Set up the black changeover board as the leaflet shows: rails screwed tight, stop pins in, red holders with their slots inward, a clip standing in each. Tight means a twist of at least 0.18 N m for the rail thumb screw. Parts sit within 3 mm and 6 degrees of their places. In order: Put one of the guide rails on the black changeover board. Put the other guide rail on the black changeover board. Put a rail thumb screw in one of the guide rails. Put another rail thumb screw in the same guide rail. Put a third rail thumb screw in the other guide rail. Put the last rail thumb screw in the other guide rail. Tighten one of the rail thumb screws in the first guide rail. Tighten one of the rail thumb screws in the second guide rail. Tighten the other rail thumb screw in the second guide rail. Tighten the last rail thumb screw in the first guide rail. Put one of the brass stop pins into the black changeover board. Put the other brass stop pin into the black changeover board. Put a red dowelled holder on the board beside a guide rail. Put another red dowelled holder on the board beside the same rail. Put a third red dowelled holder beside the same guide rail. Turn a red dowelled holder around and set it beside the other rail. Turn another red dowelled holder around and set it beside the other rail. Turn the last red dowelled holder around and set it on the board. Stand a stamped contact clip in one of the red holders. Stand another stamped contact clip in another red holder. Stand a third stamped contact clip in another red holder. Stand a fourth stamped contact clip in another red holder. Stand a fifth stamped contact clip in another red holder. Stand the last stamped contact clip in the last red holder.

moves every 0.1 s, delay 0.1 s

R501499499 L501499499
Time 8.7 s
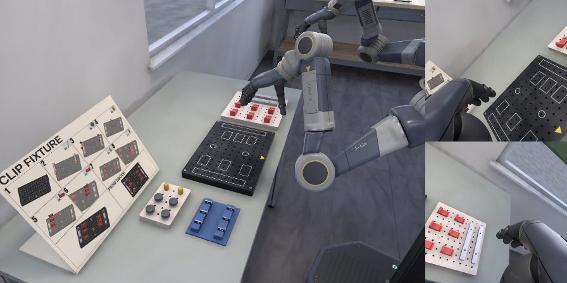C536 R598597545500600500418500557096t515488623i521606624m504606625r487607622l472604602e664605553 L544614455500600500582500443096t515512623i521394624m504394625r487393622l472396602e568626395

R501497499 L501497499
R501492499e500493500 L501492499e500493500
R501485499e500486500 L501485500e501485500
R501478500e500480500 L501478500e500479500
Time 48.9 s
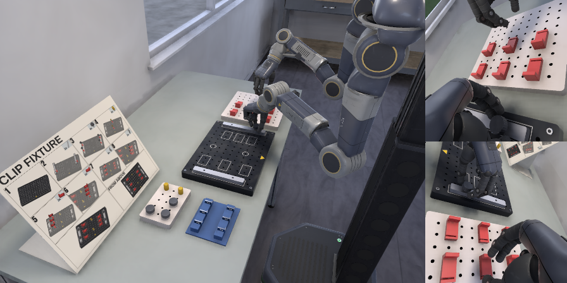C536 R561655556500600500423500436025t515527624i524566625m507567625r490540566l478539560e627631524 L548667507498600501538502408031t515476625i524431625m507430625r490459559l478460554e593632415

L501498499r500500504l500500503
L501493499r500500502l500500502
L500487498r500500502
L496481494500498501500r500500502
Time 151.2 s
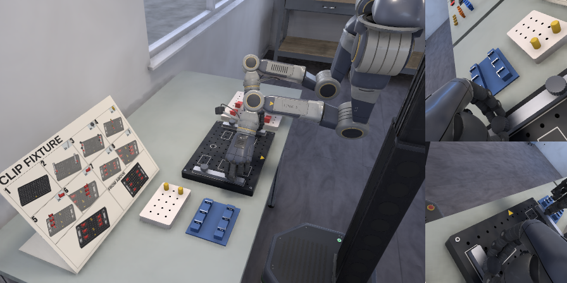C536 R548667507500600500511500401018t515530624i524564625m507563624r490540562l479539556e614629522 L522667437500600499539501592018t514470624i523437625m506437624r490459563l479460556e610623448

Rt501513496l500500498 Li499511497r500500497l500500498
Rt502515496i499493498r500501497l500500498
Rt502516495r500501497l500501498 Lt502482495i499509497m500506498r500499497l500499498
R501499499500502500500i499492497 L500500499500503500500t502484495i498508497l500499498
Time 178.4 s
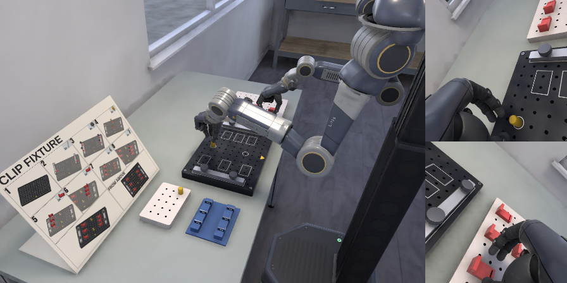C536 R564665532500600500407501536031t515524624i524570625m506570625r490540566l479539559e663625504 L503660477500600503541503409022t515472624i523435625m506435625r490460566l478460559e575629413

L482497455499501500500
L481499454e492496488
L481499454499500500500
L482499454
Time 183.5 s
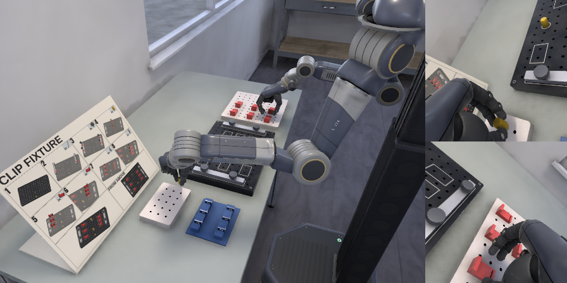C536 R564665531501600500407501536031t515524624i524570625m506570625r490540566l479539559e663625504 L482659424499600500541500409008t515465624i524441626m506443625r490460558l479460552e564623400

L535492532501501500500t502489497i499507498r500499499l500499499
L539498535m500504498
L540499534501500500500r499499499l500499499
L539500534i498507497r499498499
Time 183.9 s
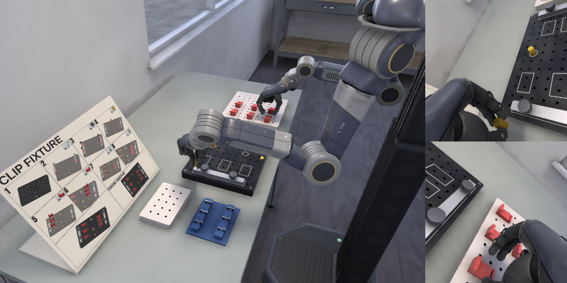C536 R564665531501600500407501536031t515524624i524570625m506570625r490540566l479539559e663625504 L495653437499600501541501409007t515464624i524441626m506443625r490459557l478459551e575628405

L539500534501500500500
L539500534
L539500534501500500500
L539500534
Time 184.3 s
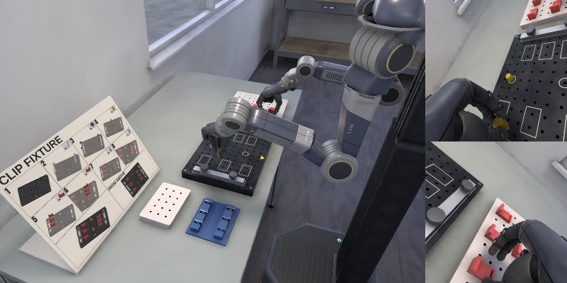C536 R564665532501600500407501536031t515524624i524570625m506570625r490540566l479539559e663625504 L513653452498600502541502409007t515464624i524441625m506443625r490457556l478458551e590632412

L538500533501500500500
L536504531
L532509527501500500500
L521517518
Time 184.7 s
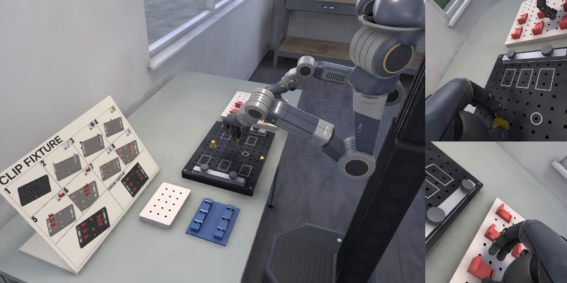C536 R564665532501600500407501536031t515524624i524570625m506570625r490540566l479539559e663625504 L531655469498600503541503409007t515464624i524441625m506443625r490457556l478458550e607631415

L510523508501500500500e519497506
L504522502
L501516500
L501508499
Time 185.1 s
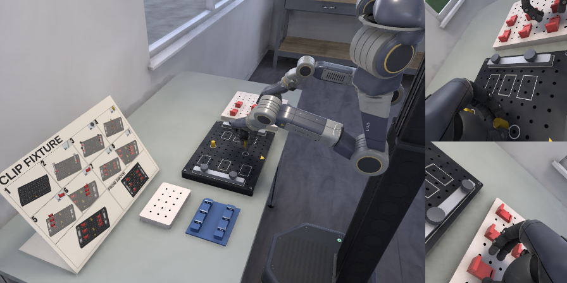C536 R564665532501600500407501536031t515524624i524570625m506570625r490540566l479539559e663625504 L535663472498600504542504409007t515464624i524441625m506443625r490457556l478458550e613630417

L501502499
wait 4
L500499499
hold
hold
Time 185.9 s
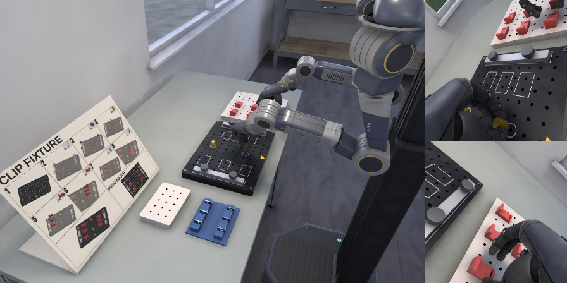C536 R564665532501600500407501536031t515524624i524570625m506570625r490540566l479539559e663625504 L535665472498600504541504409007t515464624i524441625m506443625r490457556l478458550e613630417

hold
L501500499498500500500
L501501498497501500500
L501503499
L501504500
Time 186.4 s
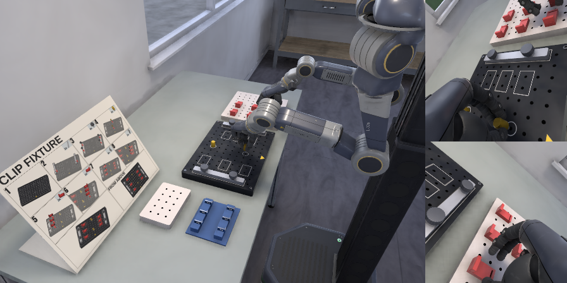C536 R564665532500600500407501536031t515524624i524570625m506570625r490540566l479539559e663625504 L535666472498600501541502409007t515464624i524441625m506443625r490457556l478458550e612630417

L502506500
L502507499
L501508499
L500508499
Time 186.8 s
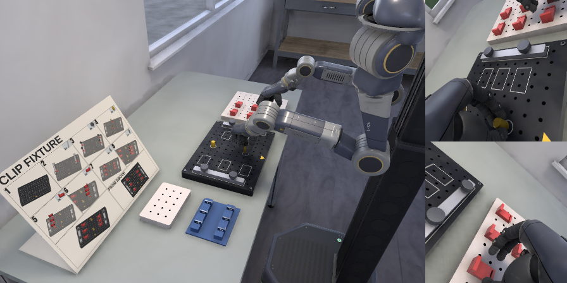C536 R564665532501600500407501536031t515524624i524570625m506570625r490540566l479539559e663625504 L535669472498600501540502409007t515464624i524441625m506443625r490457556l478458550e613630417

hold
L501501499
hold
hold
Lt501495499i499504499m500502500
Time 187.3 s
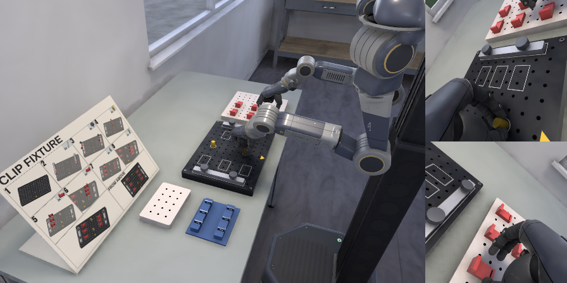C536 R564665532500600500407501536031t515524624i524570625m506570625r490540566l479539559e663625504 L535670472498600501541502409008t515465624i524441625m506443625r490457556l478458550e614630417

Lt500499500i500501500m500501500
Lt500501500i500498500m500498500
Lt500503500i500497500m500497500
Lt500504500i500496500m500496500
L501500500i500497500m500496500
Lm500497500r500501501l500500501
Lt500502500m500497500r500502504l500502504
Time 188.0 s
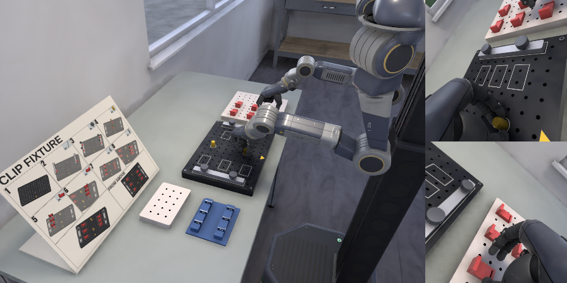C536 R564665532501600500407501536031t515524624i524570625m506570625r490540566l479539559e663625504 L535671472499600501541502409017t515469624i524436625m506438625r490457556l478458551e614630417

Lr500501503l501503504
Lr500501506l501501504
R501502500 L500496499l501500502
R501505500 L500489499r500500502l500500502
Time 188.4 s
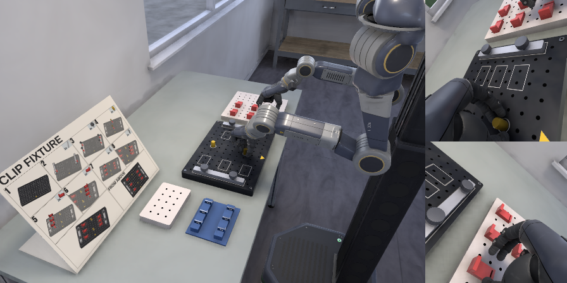C536 R564665532500600500407500536031t515524624i524570625m506570625r490540566l479539559e663625504 L535670472499600501541502409020t515470624i524436625m506436625r490459561l478460555e613630417

R501509500501500501500 L501478500r500500502l500500502
R500512500 L501467500r500500502
R501513499 L498461494500499500500l501500502
R501511499 L494461484500498500500r500500502
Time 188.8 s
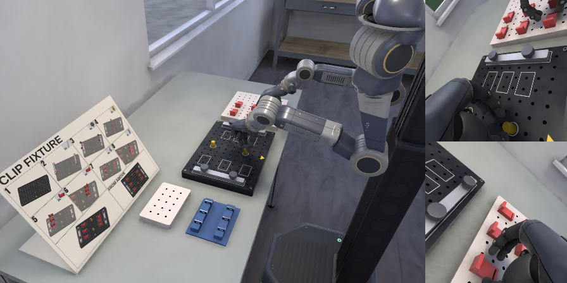C536 R563669532500600501407500536031t515524624i524570625m506570625r490540566l479539559e663625503 L535661472498600501541502409020t515471624i524436625m506436625r490459564l478460557e611631416

R501507499t500504500i500496500m500496500 L488471471500496499500
R501503499 L483486459500495499500r500501501l500500501
Ri500496500m500496500 L480496452499494500500r500501501
Rt500504500i500496500m500496500 L479500451499494500500
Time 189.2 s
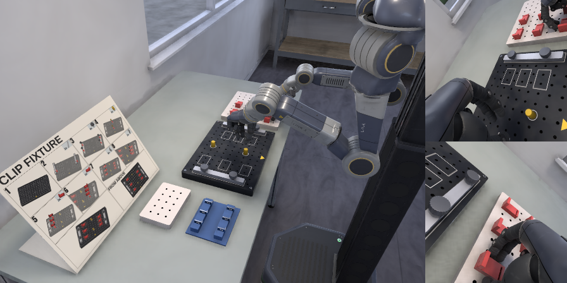C536 R564672532500600501407500536027t515525624i524567625m506567625r490540566l479539559e664625503 L529649460498600501546502411020t515471624i524436625m506436625r490459565l479461559e605632416

Rt500504500i500496500m500496500 L478500452500494499500
Ri500496500m500496500 L478500451500494499500
Rt500505500i500501500m500501500 L479500451499494500500
Rt500506500i500501500 L479500452499494500500
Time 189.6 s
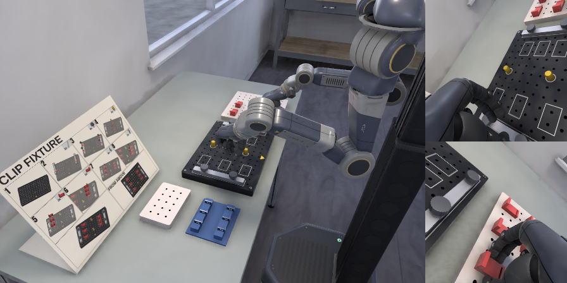C536 R564672532500600501407500536023t515526625i524564625m506564625r490540566l479539559e664625503 L520649438499600501554501416020t515471624i524436625m506436625r490460566l478461559e599632415

Rt501507500 L479499452499494500500
Rt501508499 L479499452499493500500
Rt501509499 L478499452500493500500e477496480
Rt501510499 L478500452500494499500
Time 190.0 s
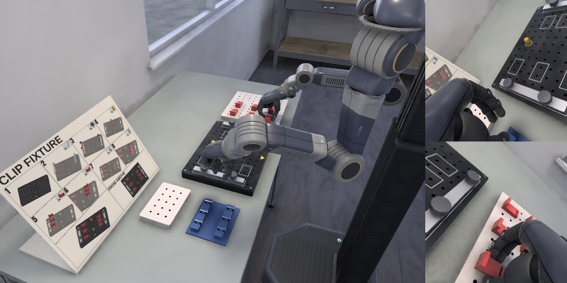C536 R564672531500600500407500536023t514528625i524565626m506566625r490540566l479539559e664625503 L509649413499600500563501422020t515471624i524436625m506436625r490460566l478461559e587631408

Rt500504499i500498500m500499500 L480502454499494500500
Rt501511496i499494498m500495498r500500499l500500499 L482507459499495500500
Rt502519493i498490497m500491496r500500497l500500497 L487511471499496500500
Rt503525491i498488496m500489496 L494513486
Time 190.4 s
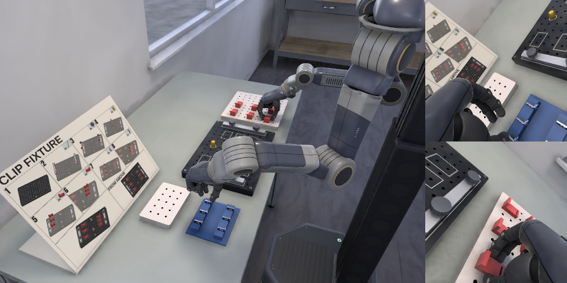C536 R564672531500600501407500536021t514530625i524565626m506566625r490540566l479539559e664625503 L501651396500600500569500427020t515471624i524436625m506436625r490460566l478461559e580629402

Rt503524492m500491497r500500497 L500511497
Rr500500497l501501498 L502505501
Rl501501498
R500501501r500500497l501501498
